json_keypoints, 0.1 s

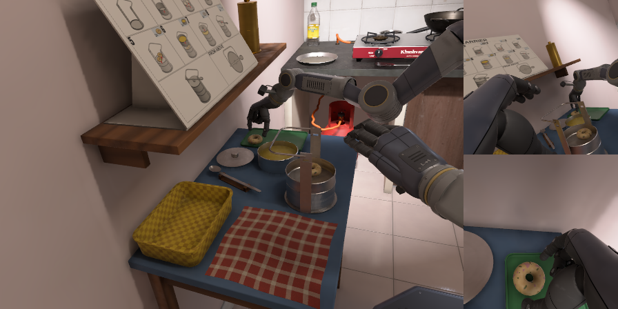R 708 -268 53, 13 21 -97, 88 -48 1, 40, tips 15 9 124, 15 85 126, 6 43 74, -10 41 66, -22 39 59. L 295 212 271, 34 -69 -64, -59 37 -72, 96, tips 15 12 123, 21 -106 124, 4 -106 125, -13 -107 122, -28 -104 102. Base. Camera 316 755 590, 39 -78 -50, -92 -39 -10
{"right": {"points": [692.7, -293.5, 169.7, 681.7, -253.6, 53.1, 734.4, -282.3, 53.8], "thumb": [15.0, 8.8, 124.2], "index": [14.8, 84.7, 125.6], "middle": [5.8, 43.1, 73.7], "ring": [-9.7, 40.6, 65.9], "little": [-21.6, 39.0, 59.3]}, "left": {"points": [253.7, 294.9, 347.5, 260.9, 233.5, 229.4, 329.4, 190.8, 312.8], "thumb": [15.0, 12.0, 123.1], "index": [21.1, -105.7, 124.2], "middle": [4.0, -106.2, 125.3], "ring": [-12.5, -106.9, 121.5], "little": [-28.1, -104.4, 102.2]}, "base": [0.0, 0.0, 0.000]}

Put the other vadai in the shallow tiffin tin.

{"right": {"points": [701.1, -293.6, 167.5, 691.3, -253.2, 51.0, 743.9, -282.5, 52.0], "thumb": [14.9, 8.9, 124.2], "index": [14.8, 84.0, 125.6], "middle": [5.8, 43.1, 73.8], "ring": [-10.5, 40.7, 65.3], "little": [-21.1, 39.0, 58.6]}, "left": {"points": [253.3, 295.3, 347.7, 260.7, 233.9, 229.6, 329.0, 191.2, 313.1]}}
